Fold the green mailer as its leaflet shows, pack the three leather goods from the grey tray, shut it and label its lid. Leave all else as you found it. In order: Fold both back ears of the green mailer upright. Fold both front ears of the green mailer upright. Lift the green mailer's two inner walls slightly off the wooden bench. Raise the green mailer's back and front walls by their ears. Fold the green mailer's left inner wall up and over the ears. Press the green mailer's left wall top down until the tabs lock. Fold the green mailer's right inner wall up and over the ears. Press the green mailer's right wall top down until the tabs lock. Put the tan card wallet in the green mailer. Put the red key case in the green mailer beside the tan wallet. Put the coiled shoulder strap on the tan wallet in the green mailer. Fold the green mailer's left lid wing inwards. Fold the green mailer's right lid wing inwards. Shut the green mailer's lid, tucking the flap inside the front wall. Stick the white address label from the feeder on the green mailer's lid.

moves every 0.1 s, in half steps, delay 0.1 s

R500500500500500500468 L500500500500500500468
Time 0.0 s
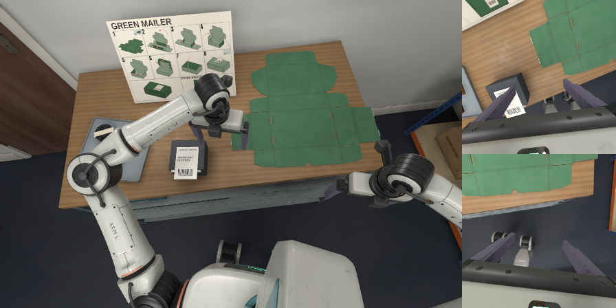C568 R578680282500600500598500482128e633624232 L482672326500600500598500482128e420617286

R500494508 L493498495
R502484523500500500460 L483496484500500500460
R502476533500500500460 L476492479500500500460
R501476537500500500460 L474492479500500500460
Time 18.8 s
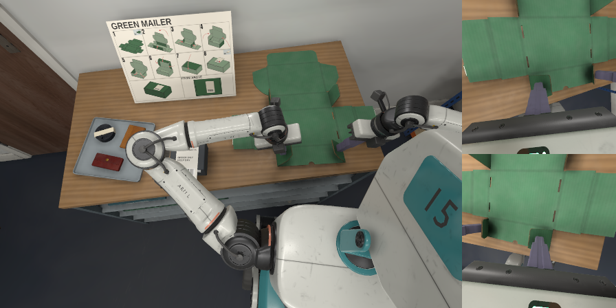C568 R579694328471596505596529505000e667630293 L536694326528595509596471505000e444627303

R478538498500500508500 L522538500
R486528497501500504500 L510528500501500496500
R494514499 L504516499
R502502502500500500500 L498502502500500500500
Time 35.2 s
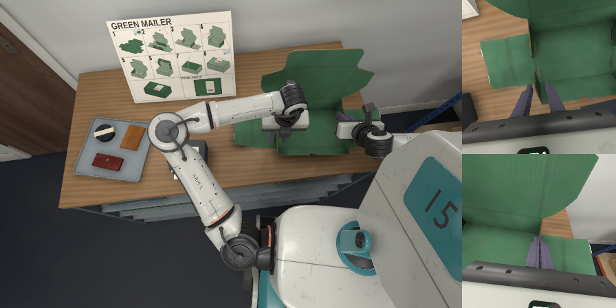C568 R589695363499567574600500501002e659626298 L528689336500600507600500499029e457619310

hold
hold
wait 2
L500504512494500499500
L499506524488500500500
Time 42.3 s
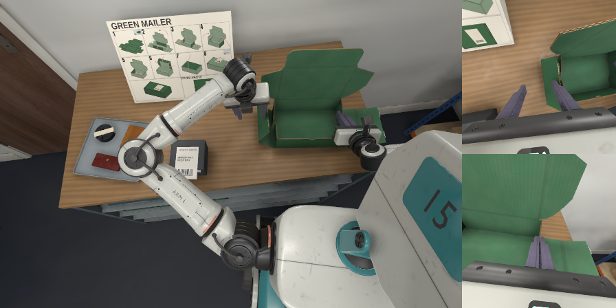C568 R588694363501554584600500499002e657630300 L510677354512598517599488500069e444623301

L558498503500500510500
L550506504500500508500
L542516502500500508500
L536522503498500508500
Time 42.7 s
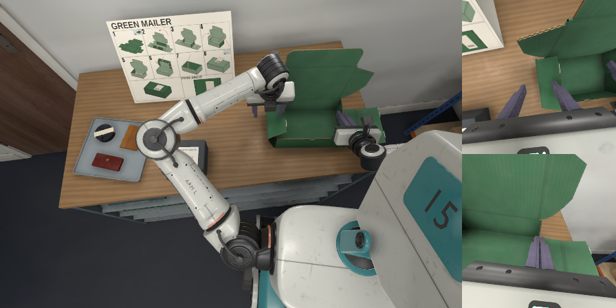C568 R588694363501554584600500499002e657630300 L522677354505598518600495500069e455617307

L530528502498500510500
L520532502500500510500
L512534502500500508496
L506534501499500506500
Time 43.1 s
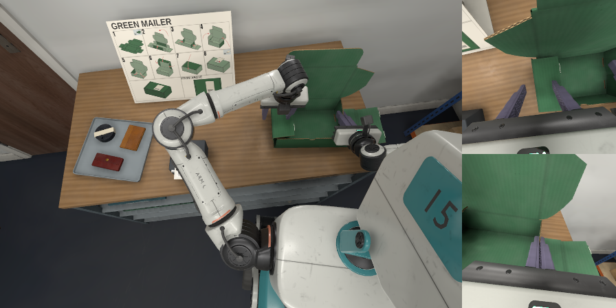C568 R588694363501554584600500499002e657630300 L528682354498598517600502500070e461617311

L506532501499500506486
L508532502
L510536502499500504479e519500510
L504544503498500508500e518504512
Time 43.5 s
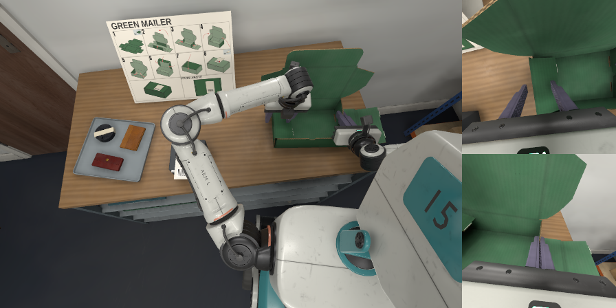C568 R588694363501554584600500499002e657629300 L530688354495598518600505500056e464618314

L504544501501500506493
L498552500499500506500
L490556500498500508488
L489532502
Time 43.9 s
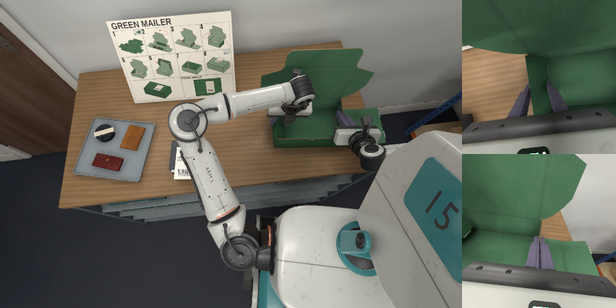C568 R588694363501554584600500499002e657630300 L530697355491598517600509500035e467620316

L487524502500500502490
L486518499498500502487
L488510500
R502522498 L490506500499500506500
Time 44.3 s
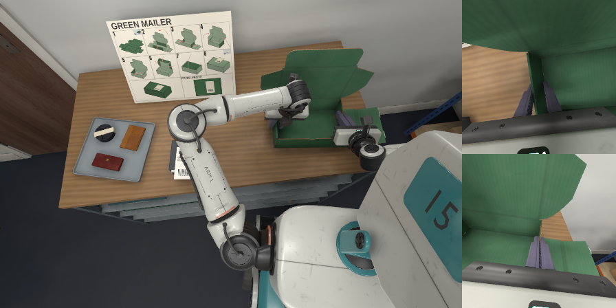C568 R588694363501554584600500499002e657630300 L529699355492598518600508500024e465622316

L490506500
L490506500499500506494
hold
hold
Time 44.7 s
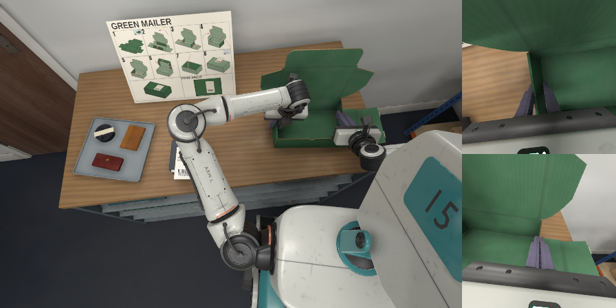C568 R588694363501554584600500499002e657630300 L529699355492598518600508500022e465622316

hold
hold
hold
hold
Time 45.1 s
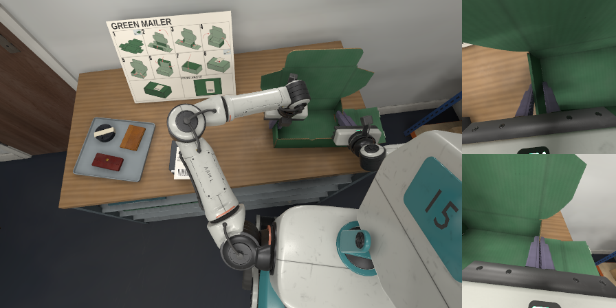C568 R588694363501554584600500499002e657630300 L529699355492598518600509500021e465622316

L494504501499500504507
L494504501499500504505
L494500501
L492494500
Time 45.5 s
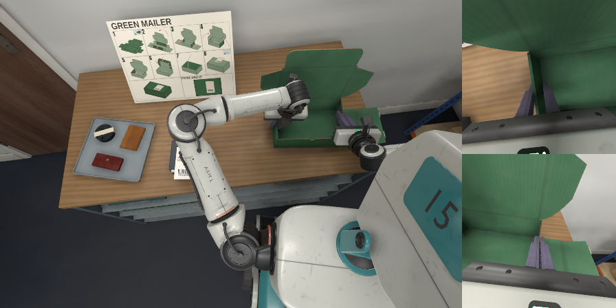C568 R588694363501554584600500499002e657630300 L529699355491598518600509500021e465622316

L494488501
L493486503499500504505
L493486503499500504505
L493486503499500504505
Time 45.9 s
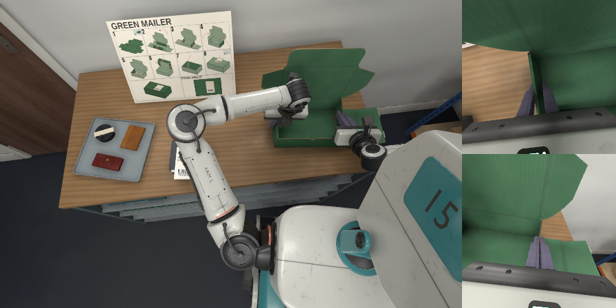C568 R588694363499554584600502500002e658630300 L528698354491598517600509500018e465621316

L493500503499500504505
R504522501501502494500 L495518503500500502505
L496530501500500502505
L498532502
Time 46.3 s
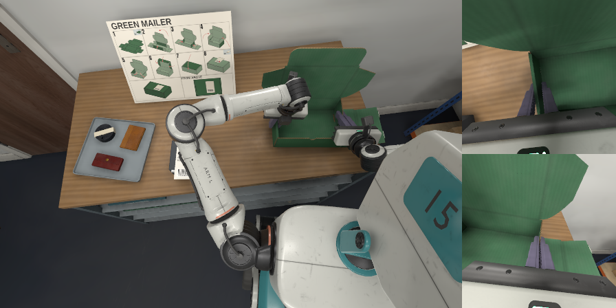C568 R588694363500553585600501499002e657630300 L528699354492598517600508500016e464622316

L500534502
L500544500
L502540500499500506500e517504509
hold
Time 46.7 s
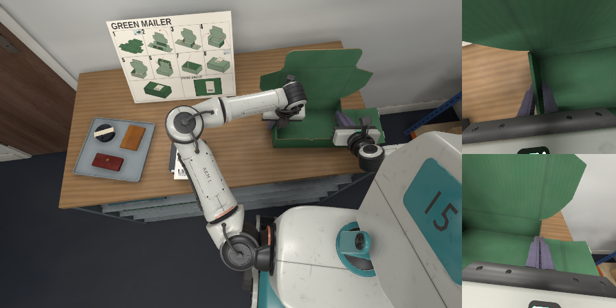C568 R588694363501553585600500499002e656630301 L527702355492598518600508499017e464623316

L502522500
hold
hold
R502512500500500500513 L502518500491498504500
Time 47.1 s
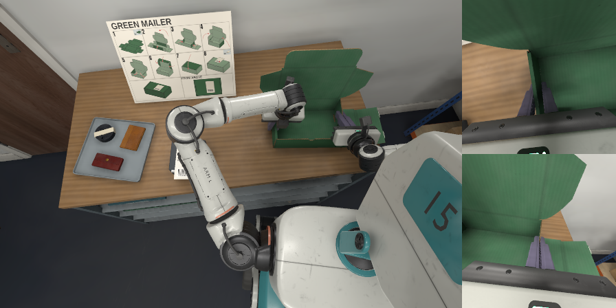C568 R588694363501553585600500499002e657630301 L527703355492598518600508499016e464623316

R500502500 L502514502483498503500
L502510502475498501500
R498494502 L500504502475498503500
R498458502 L500498502477498504500
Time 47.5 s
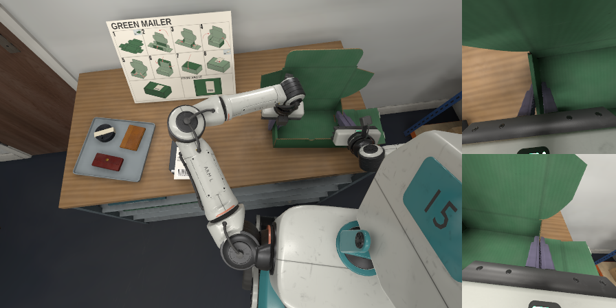C568 R588694363502554584600500498003e656629300 L528703355494599509600506499015e465625317

R498420502e507450477 L500496502477498502500
R481408492e492440480 L498498500485498501500
R458422484498500500496e469446494 L498502500493498503506
R426454471
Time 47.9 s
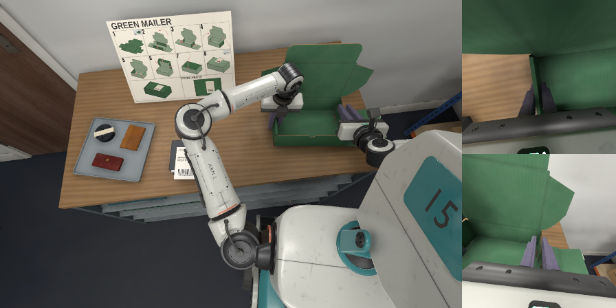C568 R585678362501554584600500499015e654618297 L528702356495600496600505500014e468626319

R402484459498500500500
R391498452496500499500
R391498452496500499497 L498504500499500504506
R391498452
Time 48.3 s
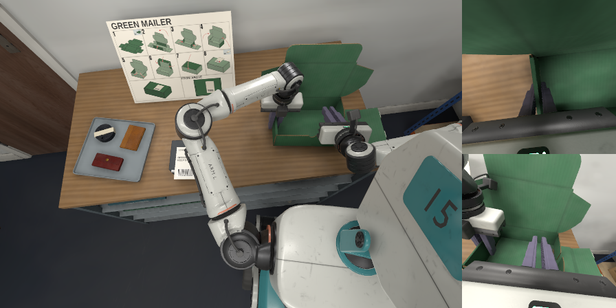C568 R566674354501555583600500499011e637614303 L528702356494600495600506500013e468626319

R399500456498498502497
R436500473e439512509 L498502498
R479500492e485528515 L498502498497500504506
Re504540519
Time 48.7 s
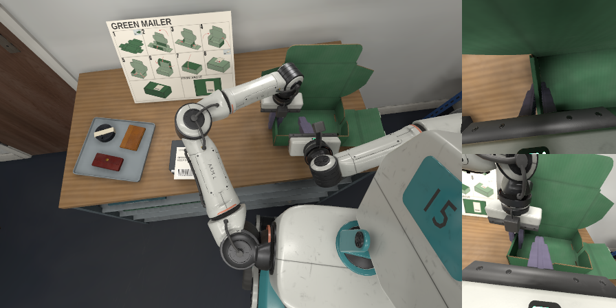C568 R546673346501557582600500499000e616615307 L527702355494600496600506500013e468626319

R475506493
R435510479498500500500e431504497
R417518478 L498502500
R423528487
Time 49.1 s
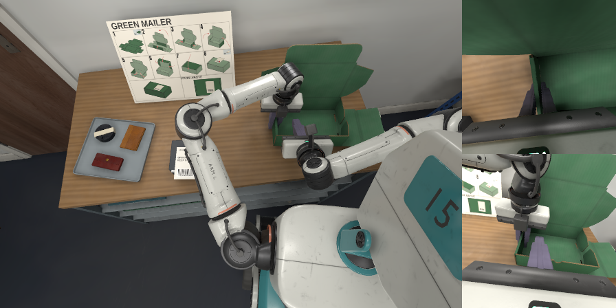C568 R537674343501558582600500499000e604619308 L527702355494600495600506500012e468626319

R449526498
R478512500
hold
hold
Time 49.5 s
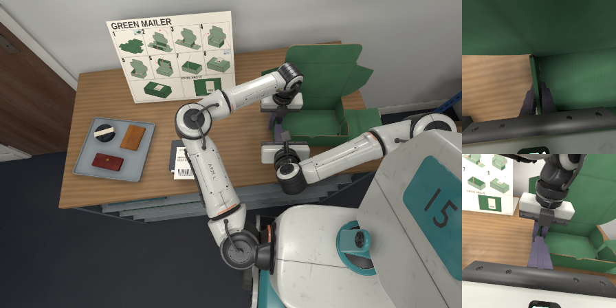C568 R528678342501557582600499499000e597621307 L527702355494600495600506500012e468626319

hold
Re505510505
R500502502e506526511
Re505536515
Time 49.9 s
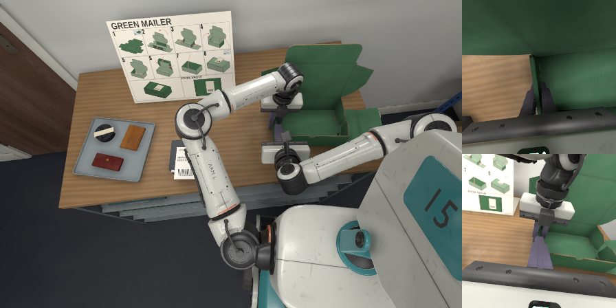C568 R528678342501557582600500499000e598622307 L527702355494600495600506500012e468626319

R499502504e502534513
R498508508500502500500e498524508 L498502502499502504500
R498514510500504500500 L498502502499504504500
R497518506
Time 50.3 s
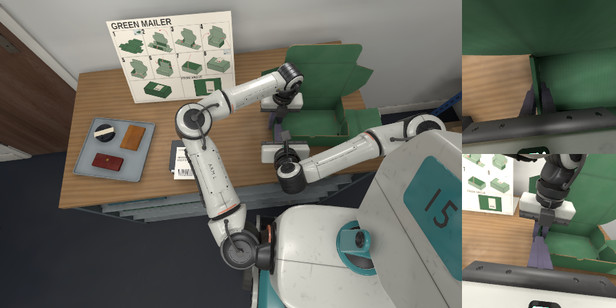C568 R528680343501558582600500498000e598629310 L527702356494600496600506499012e468626319

R498520502 L498504500
R500522500500500500500 L498504500
R500522500
R500524498 L500500500497500504500
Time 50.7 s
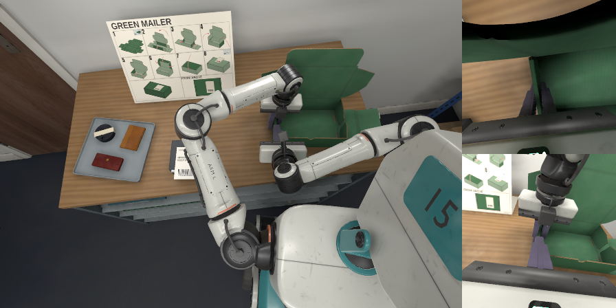C568 R527682344502557582600500497000e597630310 L527703356494600496600506498012e468627319

R500530498
L500502500
hold
hold
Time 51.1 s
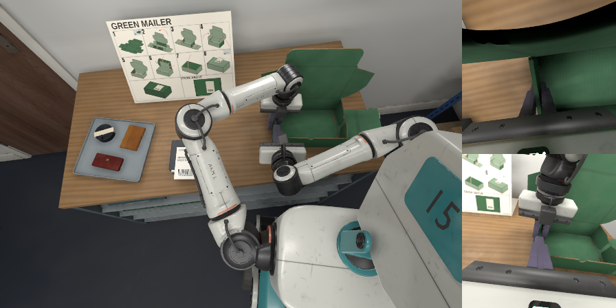C568 R527682344502554584600501497000e596630310 L527703356494600496600506498012e468627319

R500534498e505524507
R500538498e501528506
R500540498e505524507
hold
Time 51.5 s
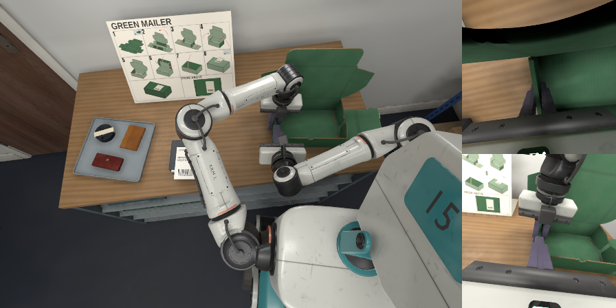C568 R527683344502554584600501497000e596633310 L527703356494600495600506497013e468627319

hold
hold
R511500498e516478499
R527468499484498499500e536448495
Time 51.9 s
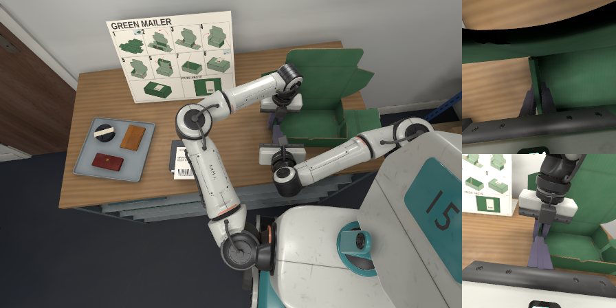C568 R527683344502553585600501497000e596633310 L527703356494600495600506498012e468627319

R562458506482500501500
R597474506480500500500 L498502500499500504506
R615494508476500499500
R619500509474502499500
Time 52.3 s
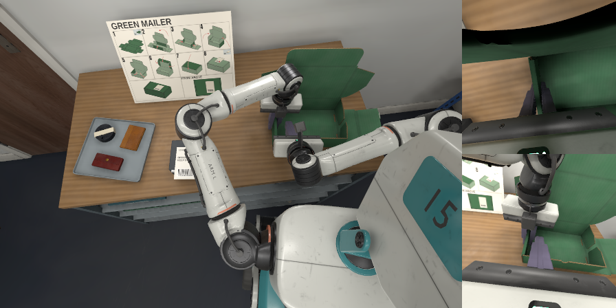C568 R540677345502563577600500498000e611625311 L527703356494600495600506497012e468627319

R616500510469502500500
R615502514465500499500
R617502516462500499500
R617500516462502499500
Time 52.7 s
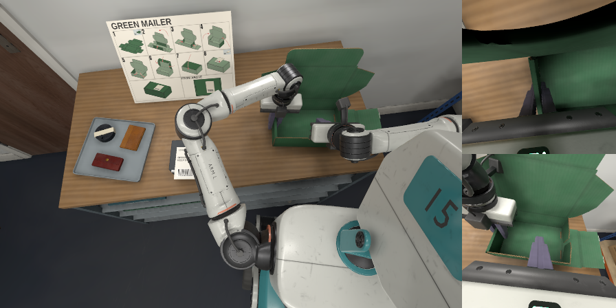C568 R565677346501579561600500498000e640627308 L527703356494600495600506497012e468627319

R615502516465500501500
R617506516469500504500
R621508517470500506500
R621508517472500507500
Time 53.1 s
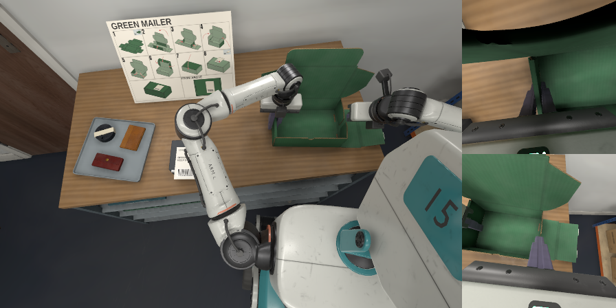C568 R591677349499592538600502498000e661632299 L527703356494600495600505497012e468627319

R621510517474500507500
R617516516476498508500
R600536511478498508500
R580562505480500506500
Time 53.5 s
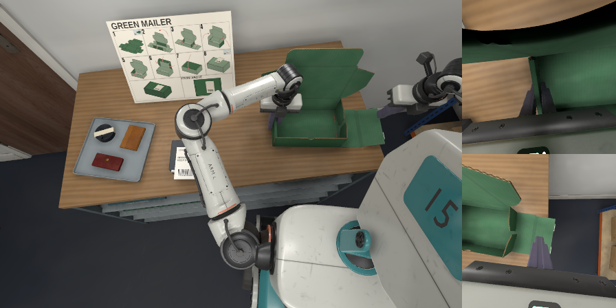C568 R617679353492598519600509498000e673638289 L527703356494600495600505497012e468627319

R562580504485500505500
R544584502489498504500
R522570500494498501500
R504552501
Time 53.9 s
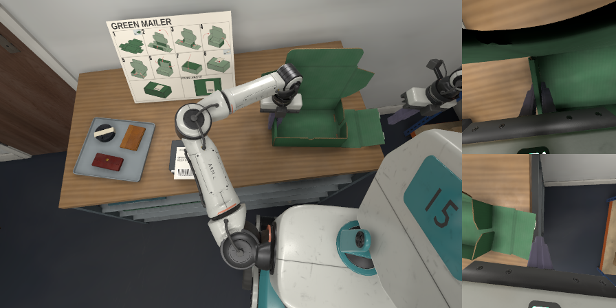C568 R632697353486599506599514498000e677647285 L527703356494600495600505497012e468627319

R498528500
hold
hold
hold
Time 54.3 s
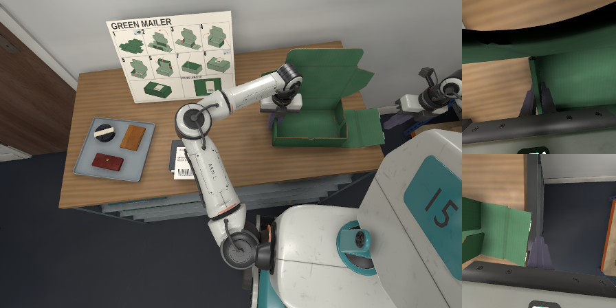C568 R632702353486599506599514498000e678649285 L527703356494600495600506497012e468627319

R484502497499502516500
R467504494500504531500
R469494494502502533500
R476478499505502527500
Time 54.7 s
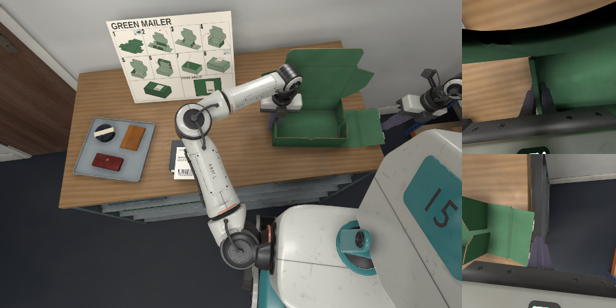C568 R629703352476597506597525496000e679651283 L527703356494600495600505497012e468627319

R477470502505502517500
R471468501505502505510
R469468500505500497500 L500502500
R471468501503500493530
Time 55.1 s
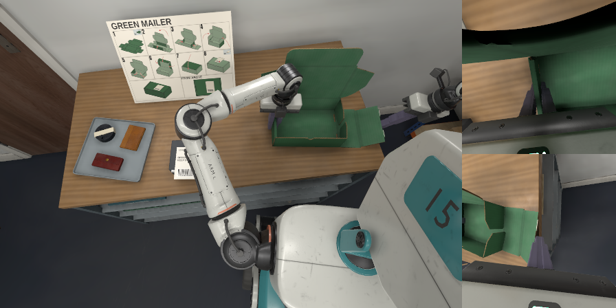C568 R624697352463593510593537496000e681651280 L527703356494600495600506497012e468627319

R478464500504502489500
R478458500505502487540
R471454501503500484532
R465452501503500482531e467456534
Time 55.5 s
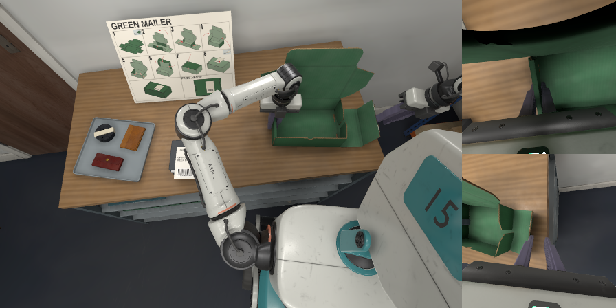C568 R619688352471595513595530496039e678647284 L527703356494600495600506497012e468627319

R457456502504502480500
R453464501503502482500
R445474502505500485500
R438482502505500487500
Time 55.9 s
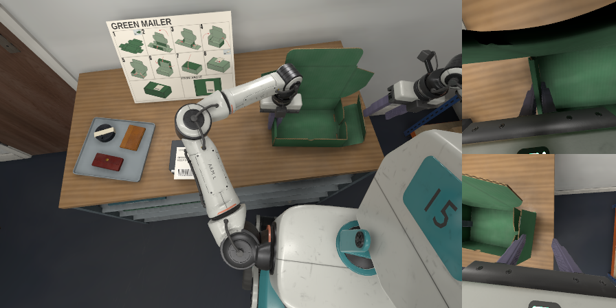C568 R609678353485598516599515496070e668637293 L527703356494600495600506497012e468627319

R436490502502500488500
R443498501500500490500
R451508501500500490500
R459514502500500492500
